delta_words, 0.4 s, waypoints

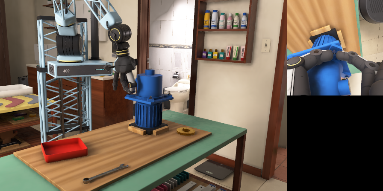R -64 245 1239, 16 98 8, -43 0 90, 6, tips 0 -17 157, 30 117 163, 0 12 160, -30 117 163. Base. Camera 1240, 0 21 98, 100 -2 0

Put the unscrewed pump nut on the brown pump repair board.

R up 2 ccw 6 close 6t500505498i500489508m500491496r500489508 B500500500
